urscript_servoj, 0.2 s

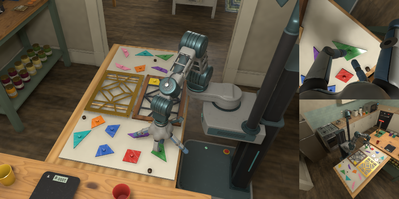R joints -1 -69 20 107 0 53 -10, 353 356 915, 0 0 -100, 17 99 0, 26, tips 0 -22 158, 124 0 138, 0 22 157, -124 0 138. Torso joints 574. Base. Camera 242 1056 1894, 16 -70 -70, -98 -22 0
servoj([-0.0158, -1.2097, 0.3534, 1.8588, 0.0007, 0.9276, -0.1768])
rq_move(214)
set_thumb([0.000, -0.022, 0.158])
set_index([0.124, 0.000, 0.138])
set_middle([0.000, 0.022, 0.157])
set_ring([-0.124, 0.000, 0.138])
set_torso([0.574])
set_base([0.000, 0.000, 0.0000])

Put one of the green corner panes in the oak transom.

servoj([-0.0142, -1.2139, 0.3834, 1.8779, 0.0005, 0.8786, -0.1742])
set_thumb([0.000, -0.023, 0.158])
set_middle([0.000, 0.022, 0.158])
set_base([0.000, 0.000, 0.0002])
